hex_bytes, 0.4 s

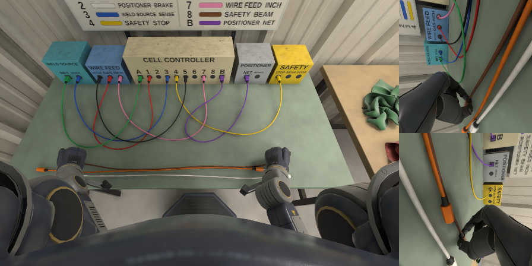R 309 607 186, 70 70 10, -14 0 99, 2, tips 15 34 124, 16 58 126, 6 44 68, -9 40 59, -21 39 54. L -478 608 180, -71 70 2, -2 1 -100, 1, tips 15 -37 124, 15 -61 126, 7 -44 70, -10 -40 62, -21 -39 56. Base. Head 0 63. Camera 620, 0 89 45, 100 0 0

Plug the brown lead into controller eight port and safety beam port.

78D80A768800800800FFF8008008008008008008018037CC7F48157E97FA8117E27867FE767800800800FFF8008008008008008008027FD7CA8027F67CE7F87F17D4800800800800800
